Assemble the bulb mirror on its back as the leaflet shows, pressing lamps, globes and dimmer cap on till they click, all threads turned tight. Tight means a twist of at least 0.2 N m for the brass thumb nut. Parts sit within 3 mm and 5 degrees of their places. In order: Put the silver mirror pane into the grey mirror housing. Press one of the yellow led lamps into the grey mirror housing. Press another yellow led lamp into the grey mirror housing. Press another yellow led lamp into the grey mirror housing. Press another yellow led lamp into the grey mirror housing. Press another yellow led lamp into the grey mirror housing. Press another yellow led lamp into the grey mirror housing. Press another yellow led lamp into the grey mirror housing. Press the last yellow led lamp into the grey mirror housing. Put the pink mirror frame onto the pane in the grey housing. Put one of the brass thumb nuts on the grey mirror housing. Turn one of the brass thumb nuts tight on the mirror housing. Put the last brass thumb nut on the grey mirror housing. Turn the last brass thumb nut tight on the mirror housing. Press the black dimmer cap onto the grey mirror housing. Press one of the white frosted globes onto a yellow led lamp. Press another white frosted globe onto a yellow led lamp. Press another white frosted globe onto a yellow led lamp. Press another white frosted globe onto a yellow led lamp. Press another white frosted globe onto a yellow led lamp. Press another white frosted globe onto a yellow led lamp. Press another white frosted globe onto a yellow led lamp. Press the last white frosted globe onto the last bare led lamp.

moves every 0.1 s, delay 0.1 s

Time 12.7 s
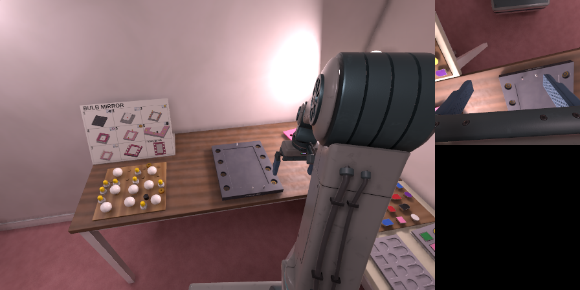C542 R563637365500600499400500497110e538528297

hold
B504500503
B515500510
B529501520
B543501530
R499501502 B553502536
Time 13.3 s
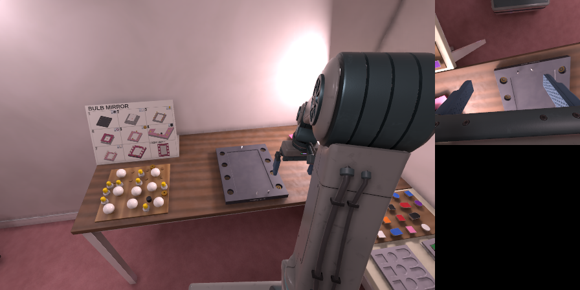C542 R563637365500600500400500497110e539528294

B559502539
B560502541
B558502539
B552502535
B542501528
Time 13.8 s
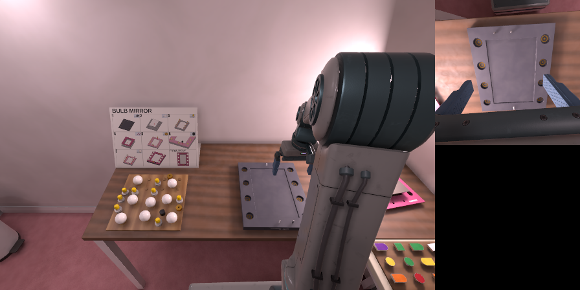C542 R563637365500600499400500497110e539528293

B529501518
R501499498 B515500509
hold
hold
hold
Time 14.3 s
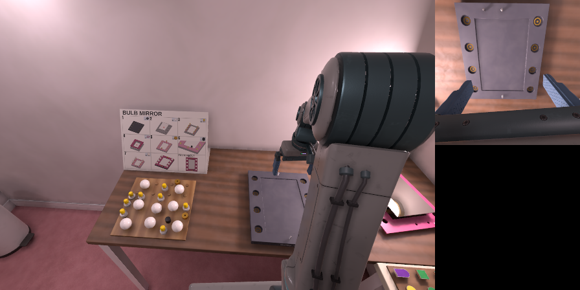C542 R563637365500600499400500497110e538528297

hold
R520509503500499494490
R541518506501499488481
R550522509501499486500
R550521508501499486471
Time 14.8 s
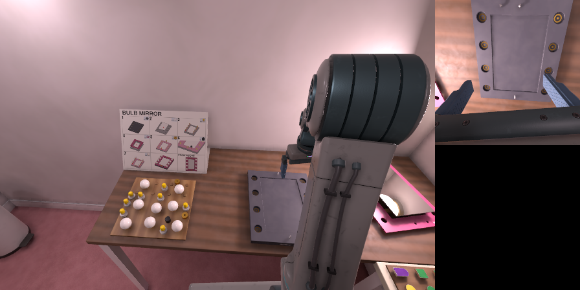C542 R574642366511599500401511496110e538529300

R550521507502498485500
R550521508502498485464
R549520508501499485500
R549520508501499485490
R549520508502498485500
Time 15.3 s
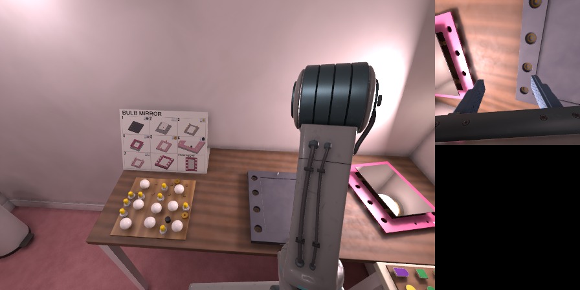C542 R600653370536593502407536494062e540537315

R550520508502498485491
R549519509502498485500
R549519509501498485490
R549519509501499485500
R549519508502499485491
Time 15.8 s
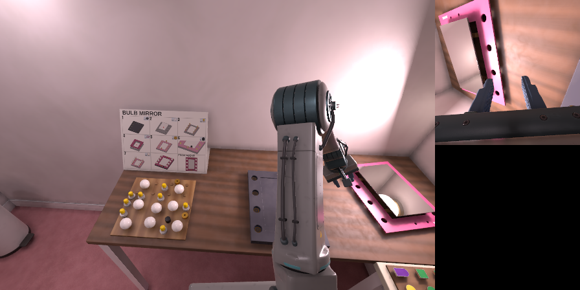C542 R627664375559581506420559492043e539553334

R548519508502498485500
R547519509501498485490
R548519509501498484500
R544517509502498485500
R527510506
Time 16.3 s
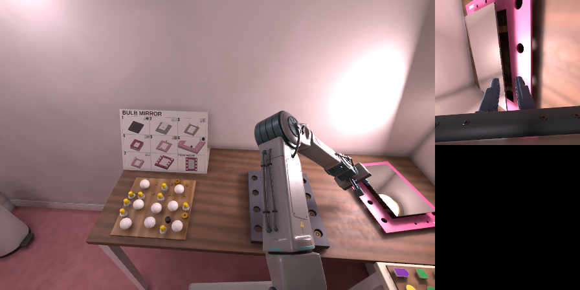C542 R650673378576564509436577492024e538582352

R510503502
hold
R499500500500500499500
hold
R500500500
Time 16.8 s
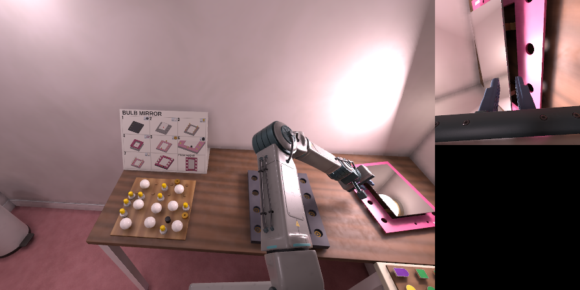C542 R657676380581558510443582492024e538593355

hold
hold
hold
R501500499
hold
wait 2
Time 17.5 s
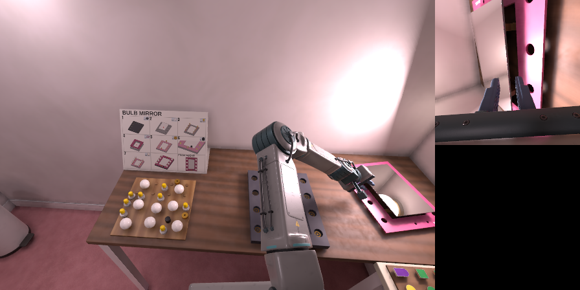C542 R657676380581558510443582492024e538593356

R509506501501500493500
R518512503502500487500
R521515505502500485500
R522512504502500486500
R520510503501500491500
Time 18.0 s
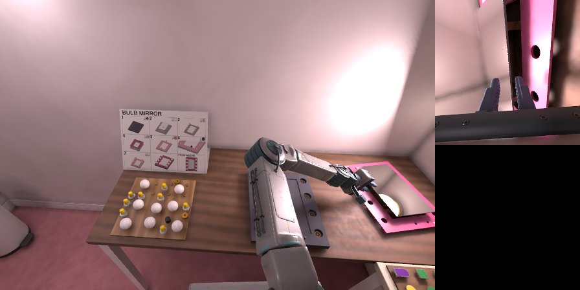C542 R663680380588545511455589494024e534614358

R517509503
R516507502
R515506501500500499500
R509503501
R503501500
